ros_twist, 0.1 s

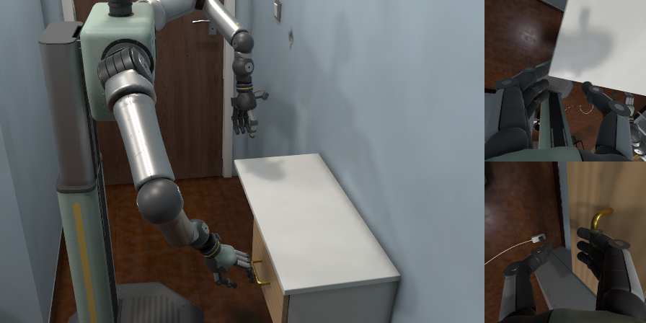R 365 -286 700, 58 6 -82, 81 6 58, 39, tips 0 -29 145, 23 27 146, 0 27 147, -23 27 147. L 441 216 941, 7 -19 -98, 33 -92 21, 52, tips 0 36 145, 23 -34 146, 0 -34 147, -23 -34 147. Base. Camera 193 -1502 1805, 12 86 -50, 99 -12 3

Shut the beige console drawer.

right_twist: {linear: {x: 0.000, y: 0.000, z: 0.000}, angular: {x: 0.00, y: 0.00, z: 0.00}}
right_gripper: {position: 0.042}
right_thumb: {thumb_x: 0.000, thumb_y: 0.000, thumb_z: 0.000}
right_index: {index_x: 0.000, index_y: 0.000, index_z: 0.000}
right_middle: {middle_x: 0.000, middle_y: 0.000, middle_z: 0.000}
right_ring: {ring_x: 0.000, ring_y: 0.000, ring_z: 0.000}
left_twist: {linear: {x: 0.000, y: 0.000, z: 0.000}, angular: {x: 0.00, y: 0.00, z: 0.00}}
left_gripper: {position: 0.053}
left_thumb: {thumb_x: 0.000, thumb_y: 0.000, thumb_z: 0.000}
left_index: {index_x: 0.000, index_y: 0.000, index_z: 0.000}
left_middle: {middle_x: 0.000, middle_y: 0.000, middle_z: 0.000}
left_ring: {ring_x: 0.000, ring_y: 0.000, ring_z: 0.000}
cmd_vel: {linear: {x: 0.000, y: 0.000}, angular: {z: 0.00}}
